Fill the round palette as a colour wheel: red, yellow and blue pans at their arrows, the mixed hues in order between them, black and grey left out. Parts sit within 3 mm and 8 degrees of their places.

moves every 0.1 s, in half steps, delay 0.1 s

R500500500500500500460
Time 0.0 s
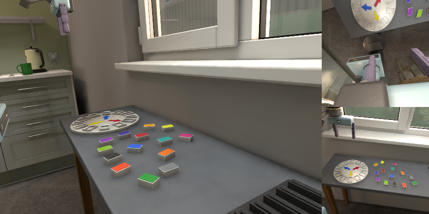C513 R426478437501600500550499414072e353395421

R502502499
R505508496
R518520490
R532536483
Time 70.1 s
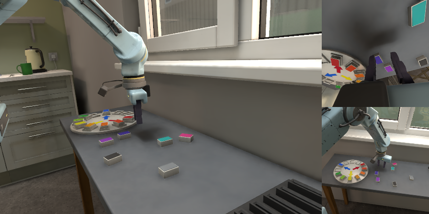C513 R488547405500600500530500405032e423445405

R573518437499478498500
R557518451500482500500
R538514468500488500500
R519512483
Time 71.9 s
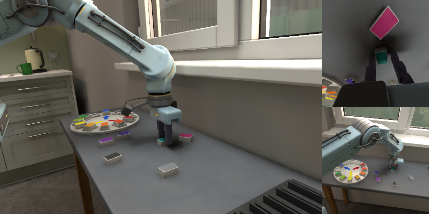C513 R501556392501600499544499410032e431465398

hold
hold
R500500500500500500489
hold
hold
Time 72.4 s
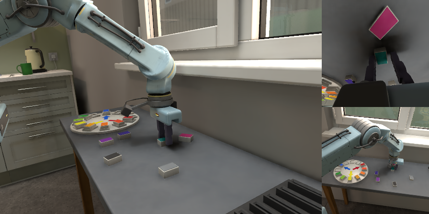C513 R501556392501600499544499410025e431465398

hold
R500490500500500500496
R500472500
R496458506500502500500
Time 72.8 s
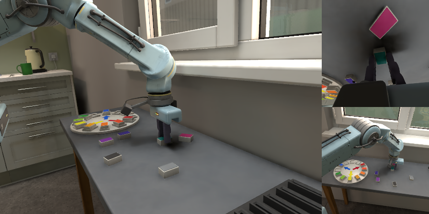C513 R501554392501600499544499410023e430463399

R489454512500506500500
R474462528500514500500
R457474548500524500500
R442486566500532500500
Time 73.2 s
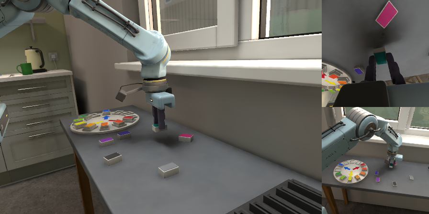C513 R496546398501600499534499406023e426452402

R433494576501536502500
R429498577501538502500
R431500576500538500500
R429500577498538501500
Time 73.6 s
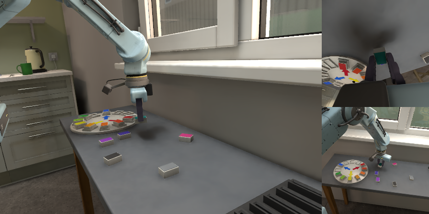C513 R482545414501600500507500400023e421439414

R430500579499538503500
R432500578501538502500e472466554
R431500577500540500500
R431498577500538500500
